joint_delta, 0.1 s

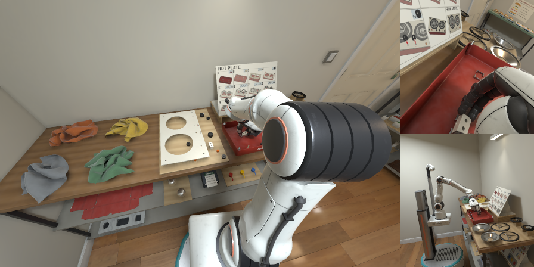R joints 7 5 120 -64 53 94, 579 -174 44, 17 1 -98, 21 -98 3, 29, tips 22 40 176, 35 91 178, 9 91 178, -14 61 79, -31 59 72. Torso joints 432. Base. Head -5 45. Camera 22 149 621, 70 -6 -71, -9 -100 0

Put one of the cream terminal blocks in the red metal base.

R489543440513585403485t501531490i497486495m499485494r499500500l501499500 B500500500 E500499
